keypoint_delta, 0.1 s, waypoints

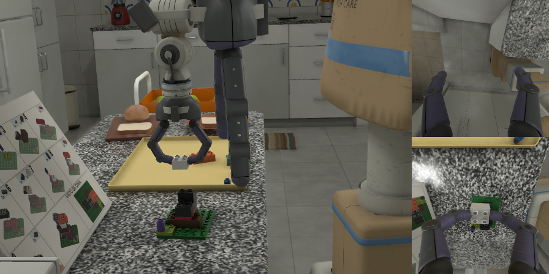R -67 366 1138, 0 100 0, 99 0 -13, 26, tips 0 -22 129, 0 20 130. L 18 149 521, 0 100 0, -6 0 100, 126, tips 0 75 146, 0 -74 147. Base. Camera 473, -1 26 97, 100 4 0

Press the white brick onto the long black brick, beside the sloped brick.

R504497452513500496485501504t500513493i500480489 L500500500500500500500500500 B500501500
